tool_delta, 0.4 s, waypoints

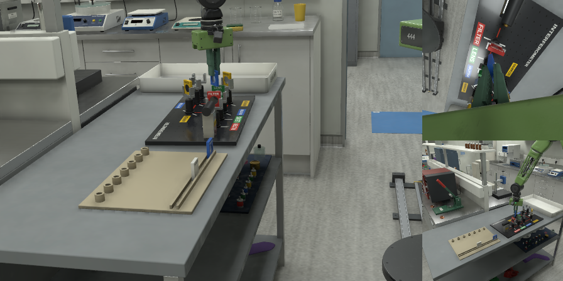R -11 383 1726, 0 100 0, -90 0 -44, 7. Base. Camera 546, -2 32 95, 100 6 0

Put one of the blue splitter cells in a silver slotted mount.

R411436507500500486493 B500500500
